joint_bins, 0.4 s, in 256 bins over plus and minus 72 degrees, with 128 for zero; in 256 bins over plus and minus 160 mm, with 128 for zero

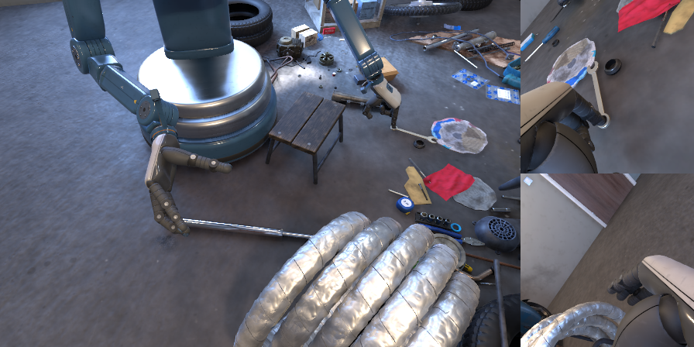R joints 4 12 -32 99 -33 -29 142, 753 1 427, 64 75 -15, 72 -66 -22, 136, tips 21 -15 175, 30 148 177, 6 149 178, -18 150 173, -40 147 146. L joints -39 29 18 75 8 -31 60, 160 755 32, -10 -7 -99, -47 -88 11, 53, tips 22 -27 164, 21 -141 178, 9 -62 106, -14 -57 94, -30 -55 85. Torso joints 22. Camera 1190 78 1002, -64 8 -77, 15 99 -3

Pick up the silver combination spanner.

128 128 128 128 128 128 128 255 128 128 128 128 128 128 128 128 128 128 128 128 128 128 128 126 124 137 137 124 121 137 78 130 119 122 128 128 128 128 128 128 128 128 128 128 128 128 128
